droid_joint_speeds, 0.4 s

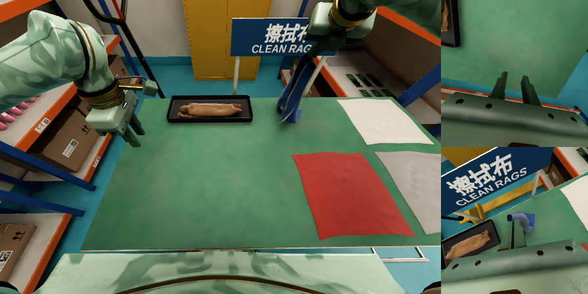R joints 107 46 -75 101 99 -112 100, 628 -261 1070, 59 -13 -80, -22 -98 0, 2. L joints 91 54 -69 125 140 -131 29, 420 221 952, -1 -1 -100, -100 -2 1, 30. Torso joints 241. Base. Head 0 56. Camera 180 0 1262, 56 0 -83, 0 -100 0

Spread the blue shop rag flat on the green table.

[0.21, -0.03, 0.04, 0.27, 0.06, -0.12, 0.15, 1.00, 0.00, 0.00, 0.00, 0.00, 0.00, 0.00, 0.00, 0.73, 0.000, 0.000, 0.000, 0.000, 0.00, 0.00]
